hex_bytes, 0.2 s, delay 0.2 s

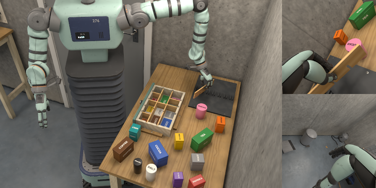R -407 871 794, 0 100 0, 8 0 -100, 81, tips 13 -10 103, 18 89 104, 3 90 105. L 377 1016 1169, 0 100 0, -71 0 70, 2, tips 13 -30 105, 19 -44 105, 3 -46 105. Base. Camera 1136, 0 68 74, 100 -1 0

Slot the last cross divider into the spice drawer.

800800800800800800000800800800800800800800800800A508458028037FAAF0FFF800800800800800800800800800800800800
